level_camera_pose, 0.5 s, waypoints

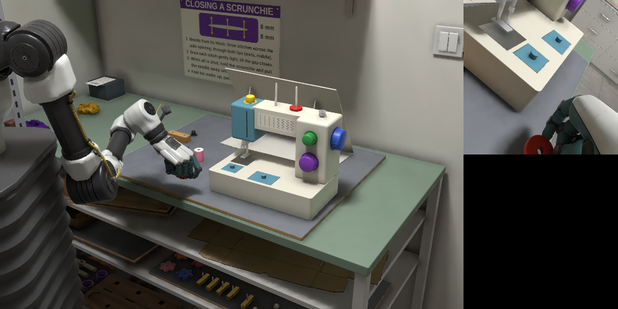R -156 711 1372, 4 100 8, 91 0 -42, 19, tips 17 23 107, 17 69 108, 6 43 69, -10 41 61, -22 40 55. Base. Camera 1570, -1 42 91, 100 2 0
R461678593504600508591500458019t500500500i500500500m500500500r500500500l500500500 B500500500

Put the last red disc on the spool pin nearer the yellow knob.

R460677593503600508591500458016t500501500i501497499
